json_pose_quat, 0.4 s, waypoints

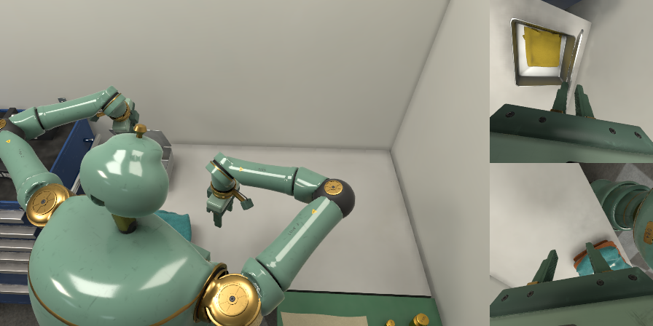R 355 -31 202, -2 5 -100, -100 -3 1, 55. L 500 418 247, 40 17 -90, 81 39 44, 15. Base. Camera -177 -402 1131, 59 33 -74, 48 -88 -1
{"right": {"position": [0.355, -0.031, 0.202], "rotation": [0.012, -0.718, 0.695, 0.022], "gripper": 0.055}, "left": {"position": [0.500, 0.418, 0.247], "rotation": [0.129, 0.523, 0.822, 0.183], "gripper": 0.015}, "base": [0.000, 0.000, 0.000]}

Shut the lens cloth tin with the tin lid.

{"right": {"position": [0.355, -0.032, 0.202]}, "left": {"position": [0.474, 0.406, 0.230], "rotation": [0.156, 0.527, 0.816, 0.178]}, "base": [0.000, 0.000, 0.001]}
